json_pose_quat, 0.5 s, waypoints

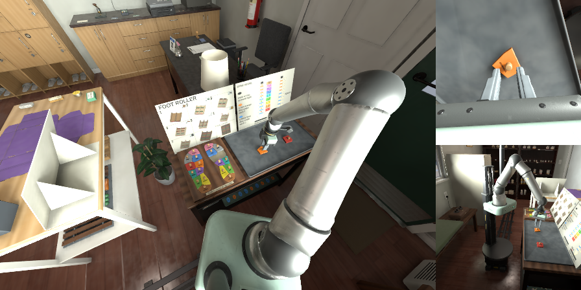R 524 -16 61, 0 0 -100, -98 -19 0, 25. Base. Head 10 54. Camera 5 162 733, 58 10 -81, 17 -99 0
{"arm": {"position": [0.524, -0.016, 0.061], "rotation": [0.000, 0.772, -0.635, 0.000], "gripper": 0.025}, "base": [0.000, 0.000, 0.000], "head": [0.169, 0.943]}

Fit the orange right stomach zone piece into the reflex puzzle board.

{"arm": {"position": [0.523, -0.017, 0.034]}}
